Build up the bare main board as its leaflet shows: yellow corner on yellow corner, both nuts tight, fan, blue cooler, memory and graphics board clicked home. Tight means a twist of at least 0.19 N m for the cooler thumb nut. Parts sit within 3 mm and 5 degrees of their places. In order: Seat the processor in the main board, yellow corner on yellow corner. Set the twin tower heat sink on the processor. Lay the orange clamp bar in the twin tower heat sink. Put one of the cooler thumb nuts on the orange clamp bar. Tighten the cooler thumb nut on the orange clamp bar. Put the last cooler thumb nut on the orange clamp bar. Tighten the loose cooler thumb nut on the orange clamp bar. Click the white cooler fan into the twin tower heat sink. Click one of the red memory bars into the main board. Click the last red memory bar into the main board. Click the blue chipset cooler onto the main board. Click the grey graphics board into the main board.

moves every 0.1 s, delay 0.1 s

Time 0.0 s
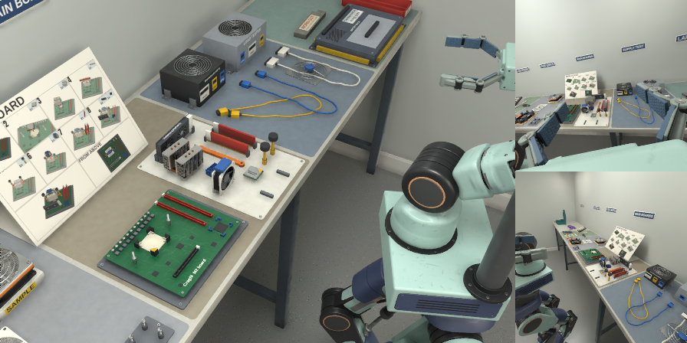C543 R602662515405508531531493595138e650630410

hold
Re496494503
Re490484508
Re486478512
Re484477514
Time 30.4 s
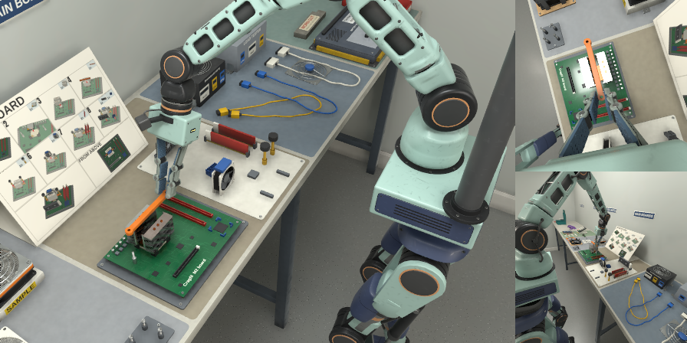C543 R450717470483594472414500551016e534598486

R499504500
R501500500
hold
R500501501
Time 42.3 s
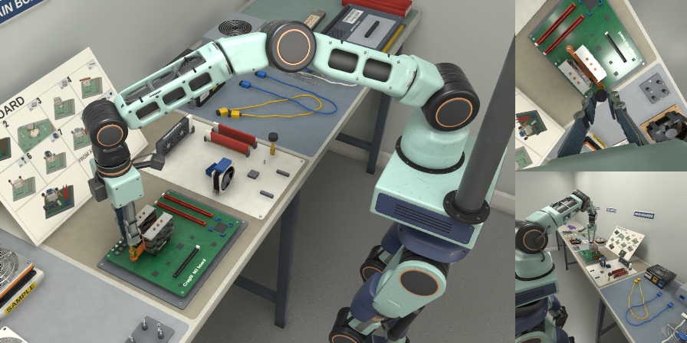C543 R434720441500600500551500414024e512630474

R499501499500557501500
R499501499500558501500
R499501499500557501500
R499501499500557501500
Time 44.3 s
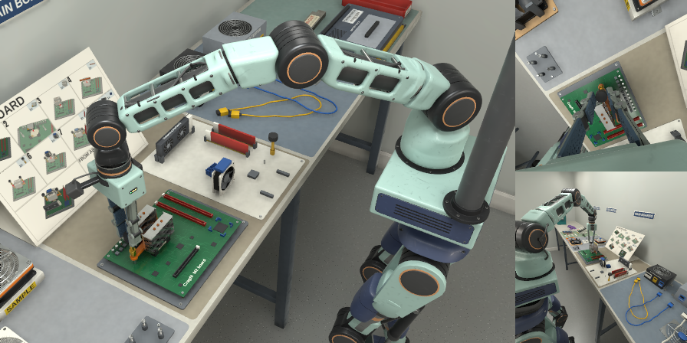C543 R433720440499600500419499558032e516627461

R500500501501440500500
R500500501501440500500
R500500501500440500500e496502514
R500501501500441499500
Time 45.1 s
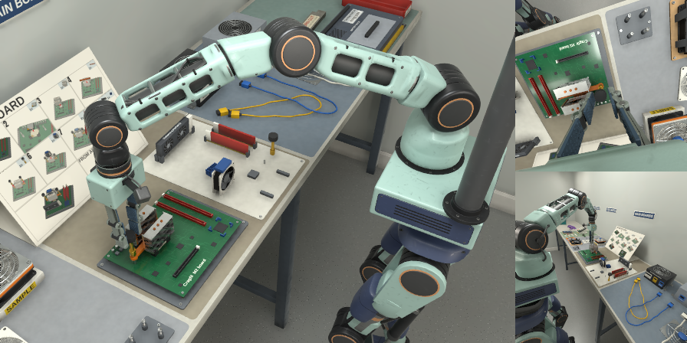C543 R433720441499600500461500408032e514628470

R500500500500441500500
R501500500501440500500
R501500500501440500500
R500500500500441500500
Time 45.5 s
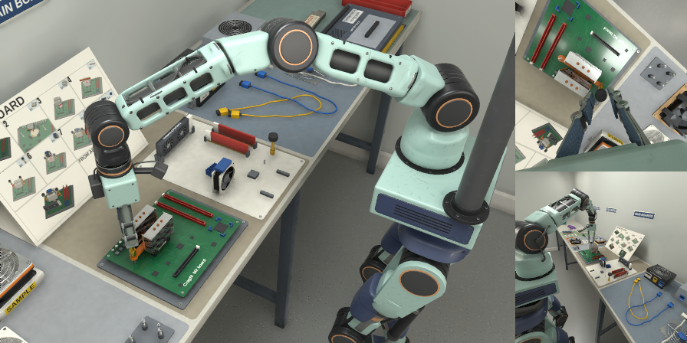C543 R433720441498600501548501412033e513629473

R499500500500441499500
R500500501500441499500
R500501500500441500500e496506511
R500501500500441500500
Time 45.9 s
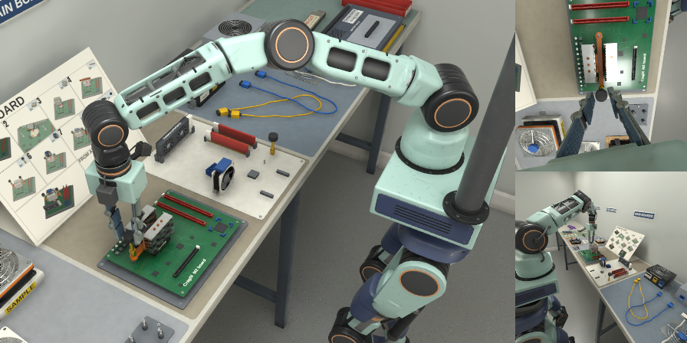C543 R433720441499600500598501481032e512631476

R500500500500440500500
R500500500500440500500
R500500500500441500500
R500500500500440500500
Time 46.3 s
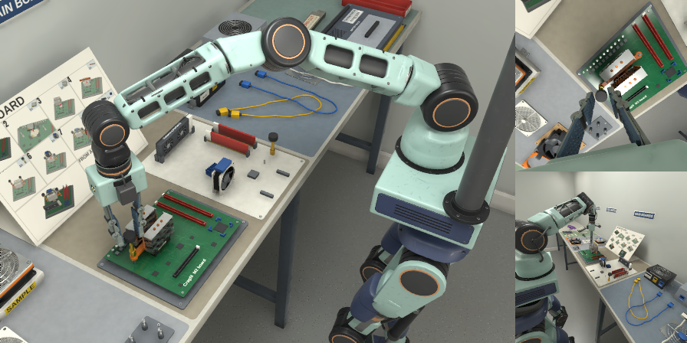C543 R433720441499600500576501565032e511633480

R500500500500441500500
R500500500501446500500
R500500500501460500480
R500500500500498500500
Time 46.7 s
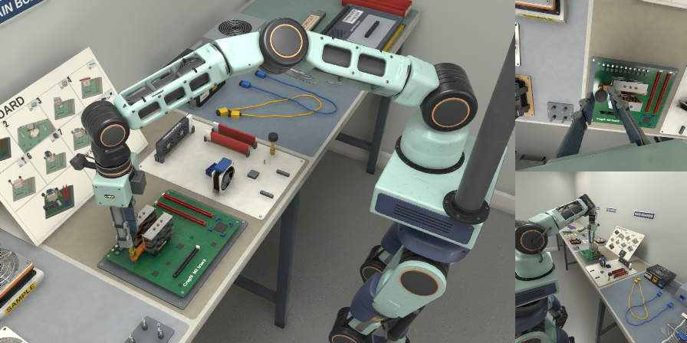C543 R433720441499600501504499600032e510635482

R500500500499537500500e501498500
R500500500500555501500
R500500500500559500500
R500500500500559500500
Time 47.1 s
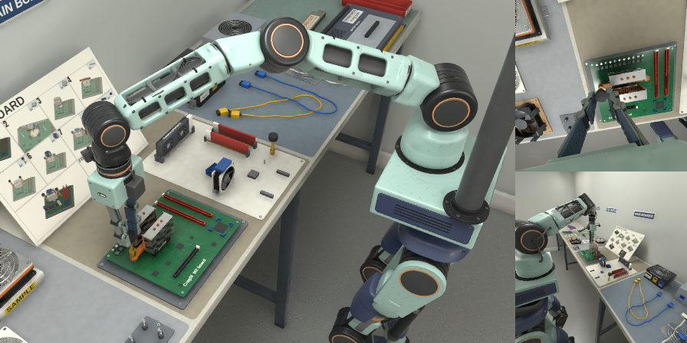C543 R433720441499600501553500585024e510634481

R500500500500559500500
R500500500500558501500
R500500500500559501500e502495496
R500500500500558501500
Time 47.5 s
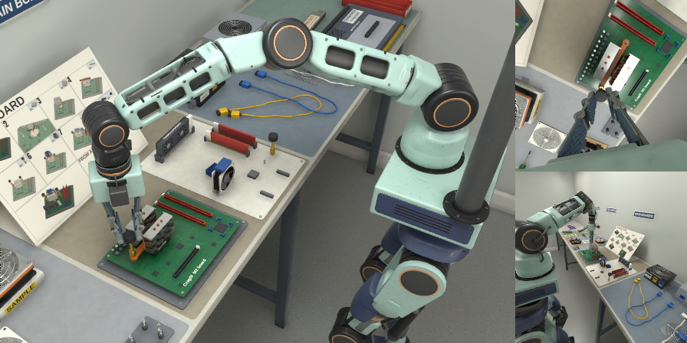C543 R433720441499600501599501513024e511632478

R500500500500558501500
R500500500500559501500
R499499499500559501500
R499499499500559501500
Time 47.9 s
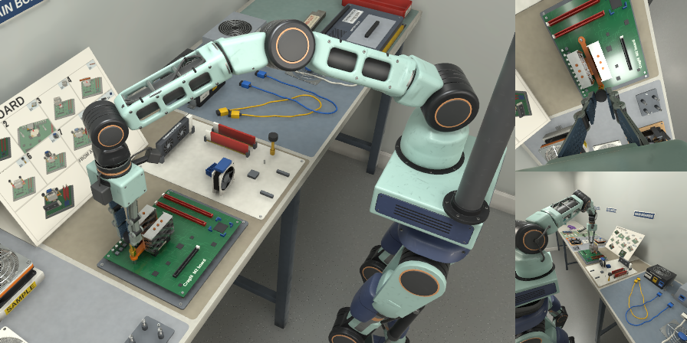C543 R433720441499600500574501432024e512630476

R499499499500558501500
R499499499500559501500
R499499499500558501500
R499499499500559501500
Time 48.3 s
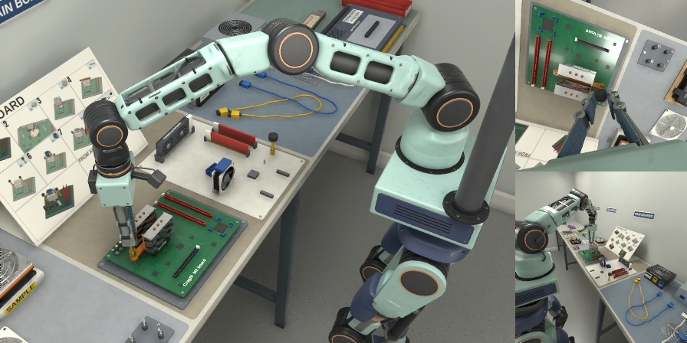C543 R433720441499600500496500400024e513629472

R499499499500559501500e502497494
R499499499500559501500
R499499499500559501500
R499499499500559500500
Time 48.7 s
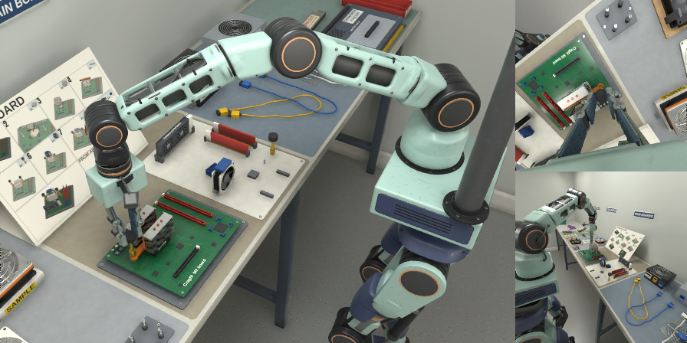C543 R433720441499600500420499440024e514628469

R499499499500559500500
R500499499500558501500
R500499499500558500500
R499499499500559500500
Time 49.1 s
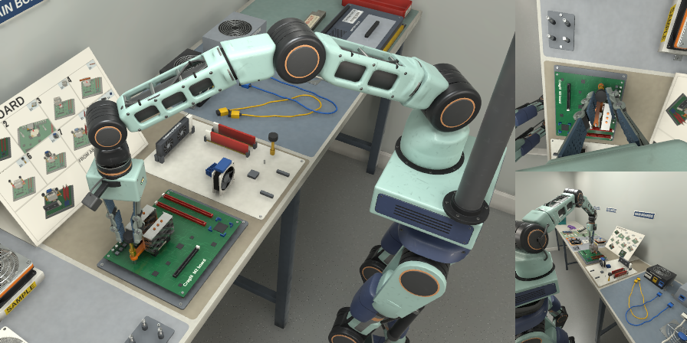C543 R433720441499600500403499523024e515627464

R500499499500555500500
R500499499500535500500
hold
hold
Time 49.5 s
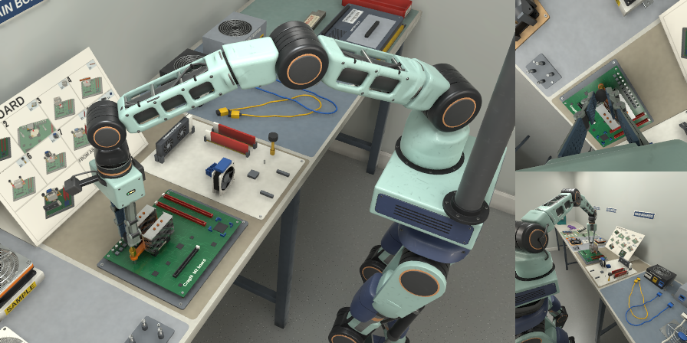C543 R433720441499600500435499576024e516627461

hold
R500499499500475500510
R500499499500450500509
R500499499500441500500
